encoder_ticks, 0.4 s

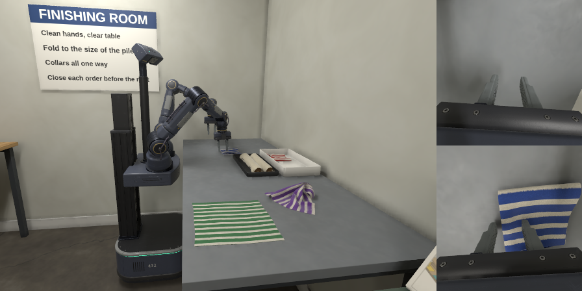R joints -15 43 23 91 -39 64 -37, 469 0 24, 7 0 -100, 100 5 7, 41. L joints -11 13 -2 102 -20 69 -73, 416 215 101, 0 -1 -100, -100 0 0, 36. Torso joints 369. Base. Camera 206 -1507 401, 15 96 -22, 99 -15 1
1874,2534,2309,3079,1603,2771,1623,41,1925,2195,2025,3209,1816,2836,1216,36,369,0,0,2048

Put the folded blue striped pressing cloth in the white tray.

1875,2543,2304,3086,1596,2756,1628,41,1925,2195,2025,3209,1816,2836,1216,36,369,0,0,2048
